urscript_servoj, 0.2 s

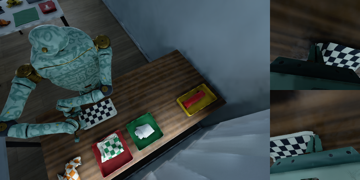R joints 102 38 -114 108 -114 79 47, 444 -165 40, -10 3 -99, -1 -100 -3, 4. L joints 79 -18 -97 85 101 -112 141, 330 -161 37, 9 3 -100, -1 100 3, 3. Torso joints 255. Base. Camera 757 117 1005, -37 21 -91, 50 87 0
servoj([1.7733, 0.6657, -1.9951, 1.8872, -1.9870, 1.3831, 0.8189]) # right
rq_move(246) # right
servoj([1.3791, -0.3142, -1.6842, 1.4799, 1.7623, -1.9553, 2.4622]) # left
rq_move(247) # left
set_torso([0.255])
set_base([0.000, 0.000, 0.0000])

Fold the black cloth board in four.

servoj([1.8043, 0.6496, -1.9859, 1.8961, -1.9714, 1.4242, 0.8205]) # right
rq_move(247) # right
servoj([1.4149, -0.2921, -1.6702, 1.5372, 1.7923, -1.9665, 2.4951]) # left
set_base([0.000, 0.000, 0.0004])
